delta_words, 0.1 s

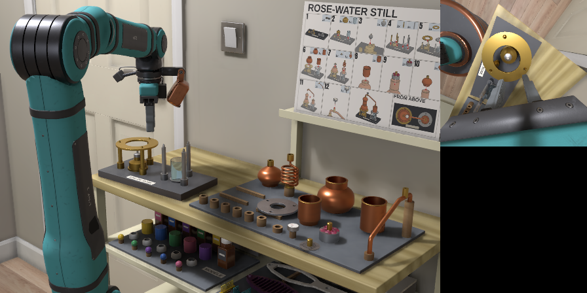R -188 455 1669, 0 100 0, -5 0 100, 37. Camera 598, 0 29 96, 100 0 0

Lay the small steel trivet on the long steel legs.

R right 52 up 8 near 48 ccw 3
